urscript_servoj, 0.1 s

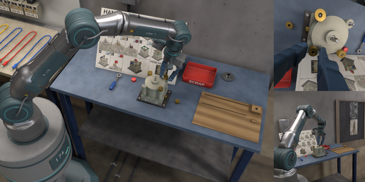R joints -38 41 70 8 77 -49, 504 410 117, -21 1 -98, -97 9 21, 29. Torso joints 110. Base. Camera 730 -508 1055, -24 62 -75, 94 35 -1
servoj([-0.6605, 0.7223, 1.2265, 0.1390, 1.3503, -0.8579])
rq_move(174)
set_torso([0.110])
set_base([0.000, 0.000, 0.0000])

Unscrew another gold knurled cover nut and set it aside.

servoj([-0.6413, 0.6781, 1.3064, 0.2135, 1.2345, -0.4091])
set_base([0.000, 0.000, -0.0002])
